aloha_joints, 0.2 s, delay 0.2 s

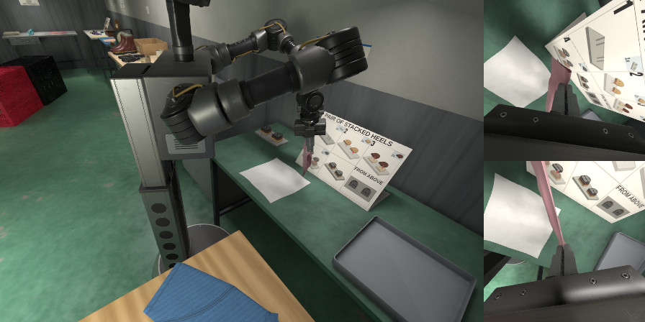R joints 115 7 -116 109 -64 5 -58, 505 -66 242, 21 -1 -98, 91 -37 20, 2. L joints 111 14 -115 97 -61 6 62, 572 100 241, 21 -9 -97, 90 -36 23, 2. Torso joints 784. Base. Camera 132 -789 723, 11 80 -59, 99 -12 3
[1.934, 0.248, -2.013, 1.700, -1.068, 0.106, 1.079, 0.02, 2.004, 0.119, -2.023, 1.896, -1.110, 0.081, -1.017, 0.02, 0.784, 0.000, 0.000, 0.000]

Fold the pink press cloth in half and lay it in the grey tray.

[1.941, 0.259, -2.009, 1.730, -1.071, 0.094, 1.095, 0.04, 2.012, 0.113, -2.017, 1.913, -1.119, 0.079, -0.993, 0.04, 0.784, 0.049, -0.003, -0.132]
